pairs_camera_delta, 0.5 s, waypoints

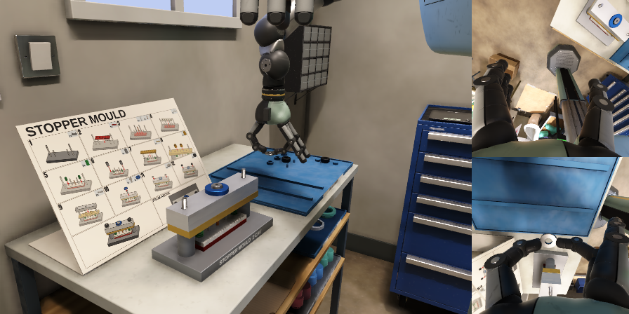R 95 -9 969, 0 95 30, 92 12 -36, 21, tips 0 -23 129, 23 92 138, 0 16 130, -23 92 138. L 45 -150 370, -1 95 31, 15 -30 94, 126, tips 0 76 145, 23 -74 147, 0 -74 147, -23 -74 147. Base. Camera 418, 1 -95 -31

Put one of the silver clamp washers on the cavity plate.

R: position x=-99 y=+20 z=-168 rotation rx=-0.1 ry=+6.3 rz=+1.7 grip=-15 thumb thumb_x=+0 thumb_y=+3 thumb_z=-1 index index_x=+0 index_y=+0 index_z=+0 middle middle_x=+0 middle_y=-4 middle_z=-2 ring ring_x=+0 ring_y=+0 ring_z=+0 | L: position x=-1 y=+1 z=-1 | base forward=+0 left=+0 turn_left=+0.0
